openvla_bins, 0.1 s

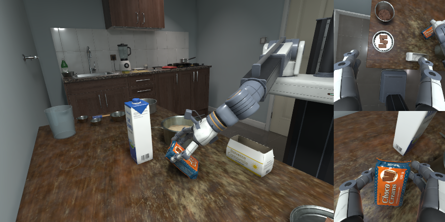R 29 129 552, -70 60 39, 14 -42 90, 70, tips 0 -37 146, 12 56 147, -12 46 147. L 419 -41 308, -38 91 18, -56 -38 74, 126, tips 0 75 145, 12 -74 147, -12 -74 147. Camera 380, -4 -95 -32

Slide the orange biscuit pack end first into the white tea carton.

138 118 122 128 128 128 113 128 128 128 128 128 128 128 128 128 128 128 128 128 128 128 255 128 128 128 128 128 128 128 128 128
